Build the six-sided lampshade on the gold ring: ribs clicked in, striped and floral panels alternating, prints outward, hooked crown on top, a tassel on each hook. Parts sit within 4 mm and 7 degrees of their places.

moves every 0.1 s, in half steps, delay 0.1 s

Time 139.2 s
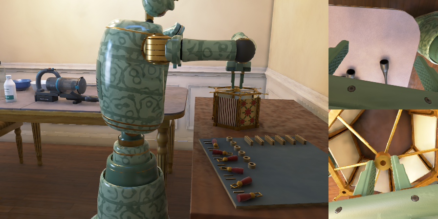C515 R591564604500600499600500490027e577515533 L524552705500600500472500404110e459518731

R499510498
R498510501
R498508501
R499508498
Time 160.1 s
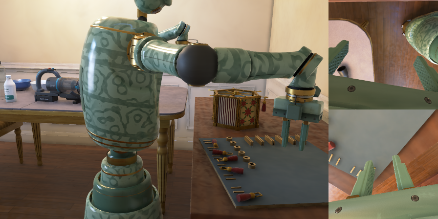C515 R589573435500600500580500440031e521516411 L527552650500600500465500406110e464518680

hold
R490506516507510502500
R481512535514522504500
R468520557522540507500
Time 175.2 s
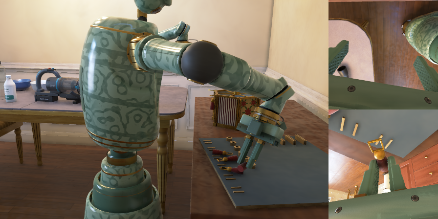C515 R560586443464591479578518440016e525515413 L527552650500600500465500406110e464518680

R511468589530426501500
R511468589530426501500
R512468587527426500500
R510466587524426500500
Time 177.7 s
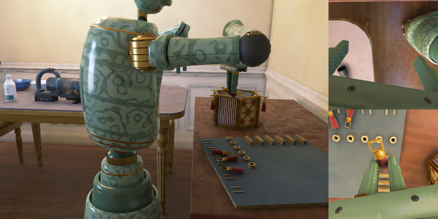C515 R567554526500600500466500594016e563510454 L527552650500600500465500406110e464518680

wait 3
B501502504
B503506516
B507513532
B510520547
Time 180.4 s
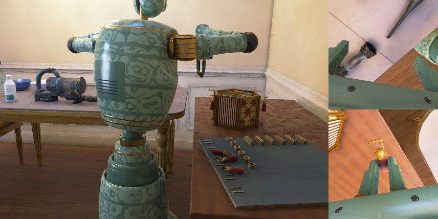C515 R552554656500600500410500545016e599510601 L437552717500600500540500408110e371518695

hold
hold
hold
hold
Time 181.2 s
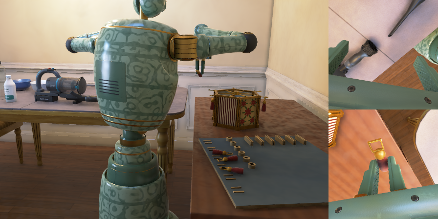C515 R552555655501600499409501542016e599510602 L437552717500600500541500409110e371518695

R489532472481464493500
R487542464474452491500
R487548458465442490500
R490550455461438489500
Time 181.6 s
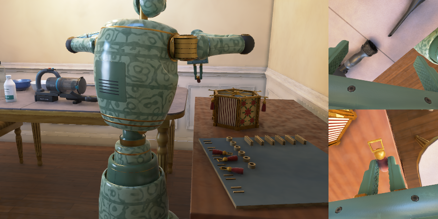C515 R550564648510598482401511508016e596513608 L437552717500600500541500409110e371518695

R494548457460436487500e471500549
R499544459458438486500e464484556
R501540465457442484500e453472562
R504536468453444483500e443474568
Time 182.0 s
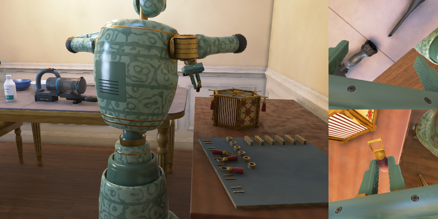C515 R549574639533586462410516458016e589510619 L437552717500600500541500409110e371518695

R505532472452446481500e430476574
R505528475452448481500e421478574
R510520478455458481500e428492560
R517514477461468483500e449506539
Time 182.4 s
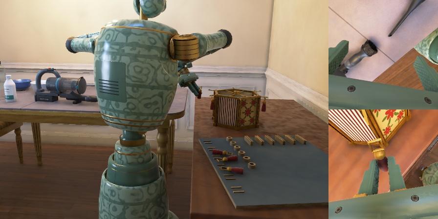C515 R551580634561563452434506425016e573507634 L437552717500600500541500409110e371518695

R524508476478482490500
R526502478
R517500486
hold
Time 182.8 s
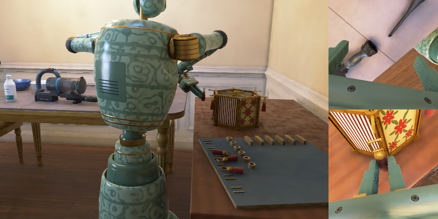C515 R556581630567556451441501419016e573508635 L437552717500600501540500409110e371518695

hold
hold
hold
hold
R508496493
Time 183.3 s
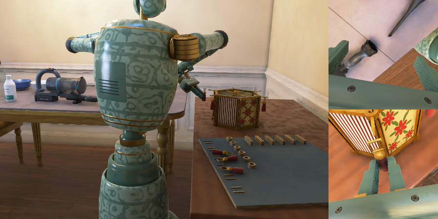C515 R556581630567556451441501419016e573508635 L437552717500600500541500409110e371518695

R516496488
R522496486
R525498483
R524500482
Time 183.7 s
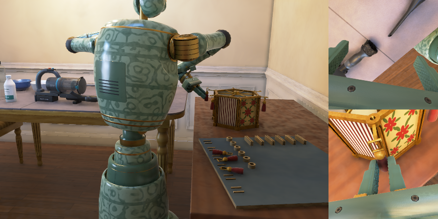C515 R560581627567556451441501419016e577507631 L437552717500600500541500409110e371518695

R520502483
R514506488
R508510493
R503506497
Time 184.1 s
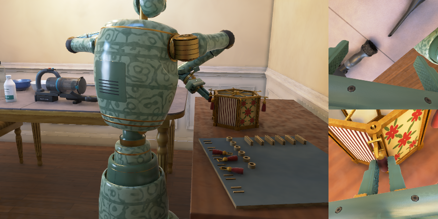C515 R563582624567556451441501419016e580508629 L437552717500600500541500409110e371518695

hold
hold
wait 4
R500498500501498502514
hold
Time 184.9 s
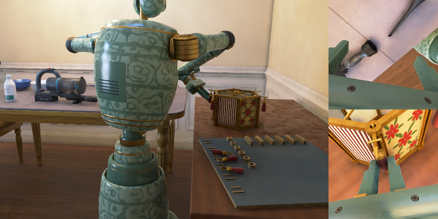C515 R563582624567556452441501419016e580508629 L437552717500600500541500409110e371518695

R499500498500500500500
R499500498
R493496504
R482488513
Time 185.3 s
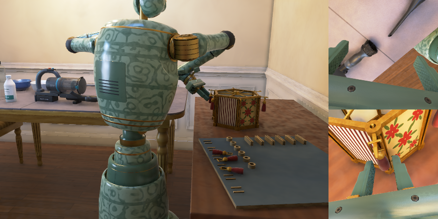C515 R562582625567556452441501419030e580508629 L437552717500600500541500409110e371518695

R463480527
R443470541
R441460538509508511500e463456519
R456452525524520527500e525452471
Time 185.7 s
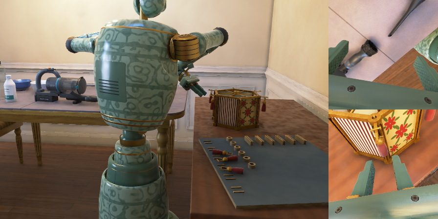C515 R552576632565559452439501420030e571501635 L436552717500600500541500409110e371518695

R472446516537528542500e573462429
R482440516545532546500
R487434522547532542500
R490434528544530536500
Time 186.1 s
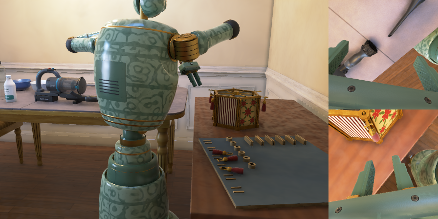C515 R547563637532587464423502436030e587494617 L437552717500600500540500409110e371518695

R492444528536524527500
R498458523526518517500
R499474514516510510500
hold
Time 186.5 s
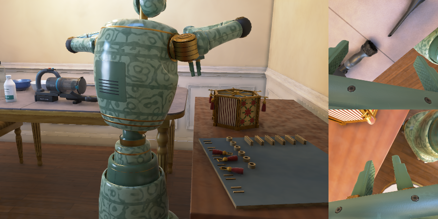C515 R546554641515597480415502447030e594493606 L437552717500600500541500409110e371518695

hold
hold
hold
hold
B500500493
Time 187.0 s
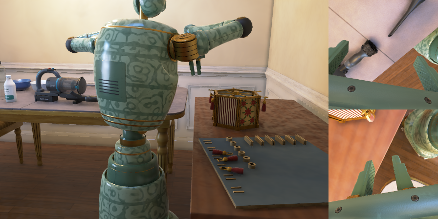C515 R546554642515597481415502447030e594493606 L437552717500600500540500409110e371518695

B499499482
B498498468
B498498456
B497498445
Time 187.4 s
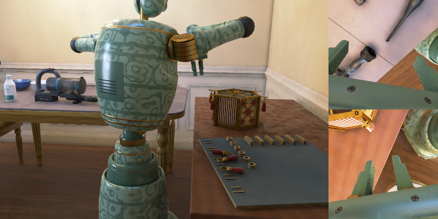C515 R551554633513597479411502455030e595493594 L448552718500600500532500405110e381518702

B496497437
B496497430
B496497426
B496496424
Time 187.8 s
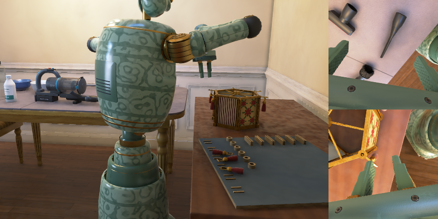C515 R558554613509597477404502474030e593493566 L474552717500600500513500401110e405518715

B496496424
B496497426
B496497431
B497497439
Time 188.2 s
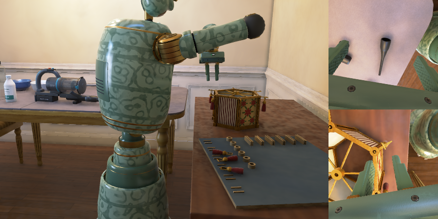C515 R560554590503597476400502496030e584493536 L502552710500600500490500400110e434518723

B498498448
B498498459
B498498472
B499499485
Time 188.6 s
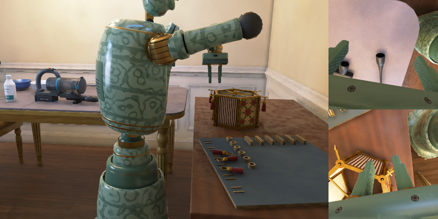C515 R560554577500597476400502508030e577493520 L517552703500600500478500402110e451518725

B500500492
B500499488
B500498477
B499498463
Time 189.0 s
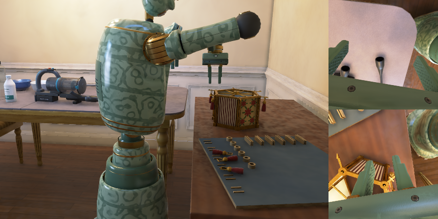C515 R559554573499597475401502513030e574493515 L522552701500600500474500404110e457518725

B499497451
B499496441
B499496434
B499496428
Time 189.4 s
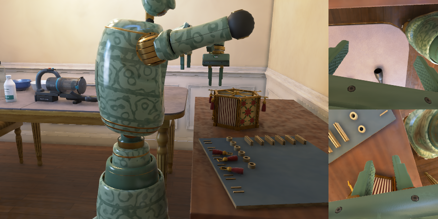C515 R556554555495597476404502529030e561493496 L541552687500600500458500409110e481518722

B499495424
B499495423
B499495425
B499495429
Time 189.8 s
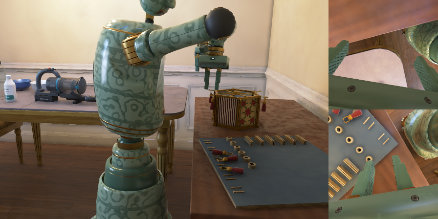C515 R547554533490597478414502550030e538493475 L563552665500600500438500421110e512518713

B499496434
B499496443
B499497453
B500498464
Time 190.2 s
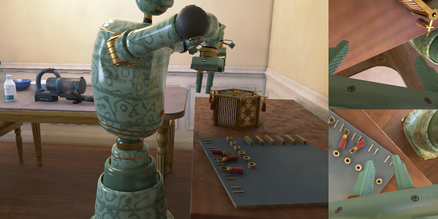C515 R537554518486597480424502564030e518493462 L575552645500600500426500433110e534518701

B500499477
B500499490
hold
hold
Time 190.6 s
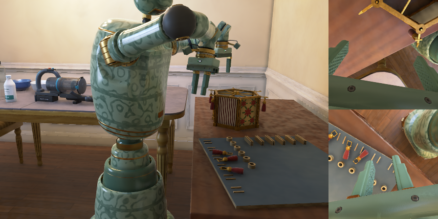C515 R534554514485597481426502568030e513493459 L578552640500600500423500437110e539518697

hold
hold
R502516493506506495500
R507534483512514487500
R515556468523524477500
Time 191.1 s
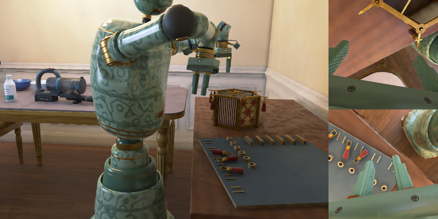C515 R535557513489598485430503571030e511497455 L578552640500600500423500436110e539518698

R524572455529532467500
R534582441533538458500
R542584429533540453500
R547576417528542449500
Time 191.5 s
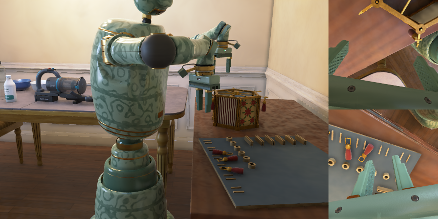C515 R541572503511599506448501586030e488520440 L578552640500600500423500436110e539518698

R547566411522540449500
R547560420516534454500
R543556436510524465500
R534546465506514479500
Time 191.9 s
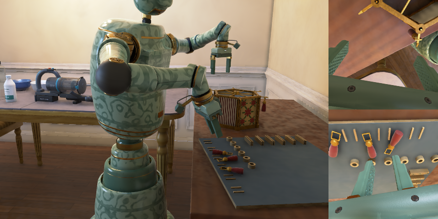C515 R552588485548587512475500597030e467529437 L578552640501600500423500436110e539518698

R523534490
R514518501
R504506502
hold
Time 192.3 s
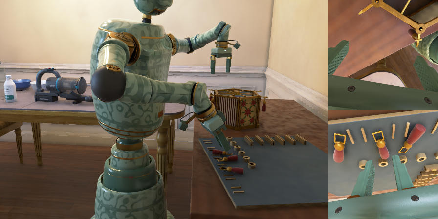C515 R556593483551585512477500597030e468532438 L578552640500600500423500436110e539518698

hold
R507510502503500500500
R514522504
R520536504503500500500
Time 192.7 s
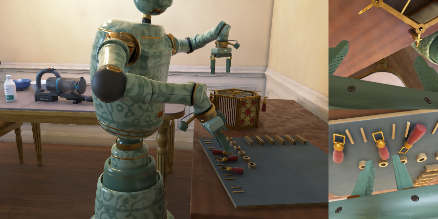C515 R557594484551585513477499597030e469533438 L578552640501600500423500436110e539518698

R524542506504500499500
R521536506
R515524505
R507512505
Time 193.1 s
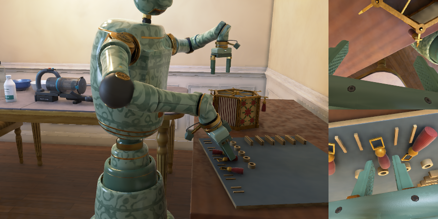C515 R561602485551585515477497597030e474537440 L578552640500600500423500436110e539518698

hold
hold
R500498500500500500481
hold
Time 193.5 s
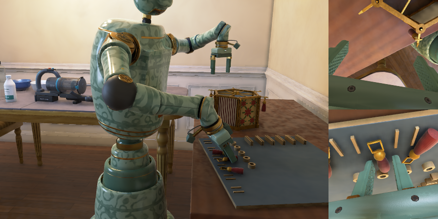C515 R562603485551585515477497597028e474538440 L578552640501600500423500436110e539518698

hold
hold
R500496500500500500494
R500480500
R500462503501502502500e502478493
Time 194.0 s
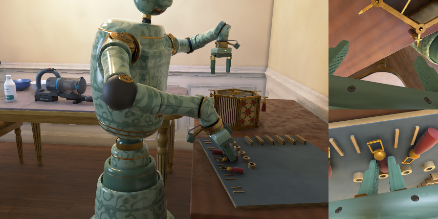C515 R562603485551585515477497597016e474537440 L578552640500600500423500436110e539518698

R503448519511508506500
R509440535523518512500
R516450555537532521500
R520468572548542530500
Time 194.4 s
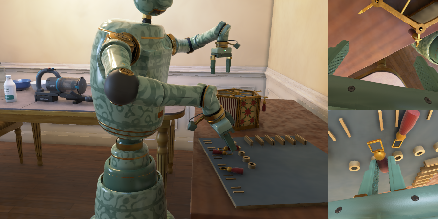C515 R563591490548586520488484598016e479533440 L578552640501600500423500436110e539518698

R523480581551544535500
R523484581550544536500
R523488581548544537500
R524492582547544539500
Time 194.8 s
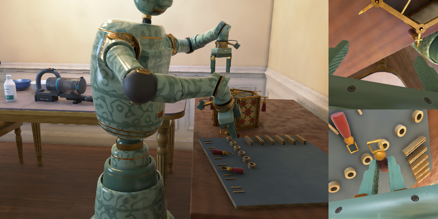C515 R568587507534586539527451583016e492535445 L578552640501600500423500436110e539518698

R526494581547544542500
R526494581547542544500e553510533
R527496580543540547500
R529494579542540548500
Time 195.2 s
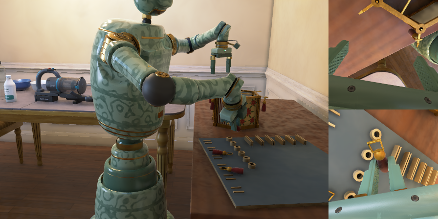C515 R574586525523578558567444549016e504537452 L578552640501600500423500436110e539518698

R529494579542538551500
R530490577542538551500
R529488576539536554500
R530484574536532554500
